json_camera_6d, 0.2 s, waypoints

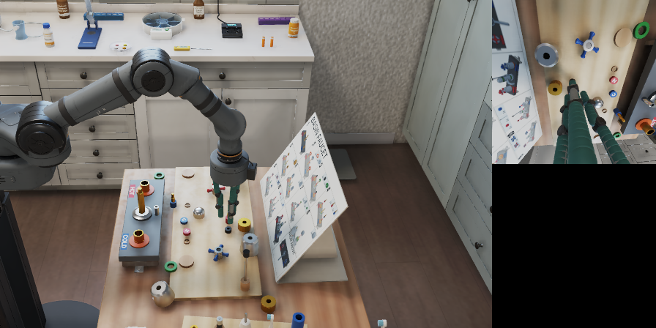R -50 139 1495, -4 80 60, -66 43 -61, 26. Base. Camera 1093, 4 -80 -60
{"arm": {"position": [-0.050, 0.139, 1.495], "rotation": [0.747, 0.422, -0.513, -0.663, 0.429, -0.613], "gripper": 0.026}, "base": [0.000, 0.000, 0.000]}

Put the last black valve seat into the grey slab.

{"arm": {"position": [-0.050, 0.174, 1.522], "rotation": [0.748, 0.422, -0.513, -0.663, 0.430, -0.613], "gripper": 0.026}, "base": [-0.001, 0.000, 0.000]}
